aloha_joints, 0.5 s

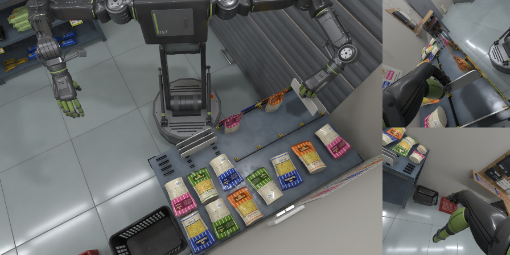R joints 78 93 -62 121 88 -68 19, 401 -379 245, -1 1 -100, 98 19 -1, 96, tips 15 -12 123, 21 106 124, 4 106 125, -13 107 122, -28 104 102. L joints 74 97 -82 77 134 -77 -93, 342 552 146, 10 -2 -99, -43 90 -6, 0, tips 14 -40 125, 23 -54 126, 6 -56 126, -10 -41 61, -22 -41 55. Torso joints 462. Base. Camera 915 100 1170, -39 -4 -92, 1 100 -4
[1.300, 1.691, -1.433, 1.340, 2.347, -1.346, -1.629, 0.00, 0.014, -0.040, 0.125, 0.023, -0.054, 0.126, 0.006, -0.056, 0.126, -0.010, -0.041, 0.061, -0.022, -0.041, 0.055, 1.367, 1.617, -1.088, 2.107, 1.529, -1.195, 0.334, 1.00, 0.015, -0.012, 0.123, 0.021, 0.106, 0.124, 0.004, 0.106, 0.125, -0.013, 0.107, 0.122, -0.028, 0.104, 0.102, 0.462, 0.000, 0.000, 0.000]

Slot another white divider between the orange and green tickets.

[1.243, 1.660, -1.504, 1.401, 2.381, -1.191, -1.655, 0.00, 0.015, -0.045, 0.123, 0.023, -0.051, 0.125, 0.006, -0.053, 0.124, -0.010, -0.041, 0.060, -0.021, -0.041, 0.055, 1.367, 1.617, -1.088, 2.107, 1.529, -1.195, 0.334, 1.00, 0.015, -0.012, 0.123, 0.021, 0.106, 0.124, 0.004, 0.106, 0.125, -0.013, 0.107, 0.122, -0.028, 0.104, 0.102, 0.462, 0.000, 0.000, 0.000]
